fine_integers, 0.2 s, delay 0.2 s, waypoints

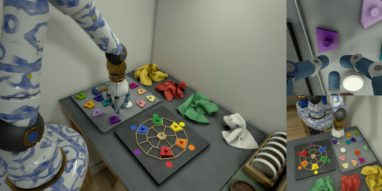R 416 -13 56, 0 0 -100, 82 57 0, 19, tips 0 -17 146, 15 9 146, -15 9 146. Base. Camera -47 -406 611, 67 40 -62, 55 -83 6
41579,-1282,5637,14512,27813,-46,1902,0,-1743,14609,1523,919,14619,-1498,867,14625,0,0,0

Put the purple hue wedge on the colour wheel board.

39108,-1454,5794,14685,27734,-12,1831,0,-1719,14608,1485,907,14615,-1462,855,14622,16,-2,3
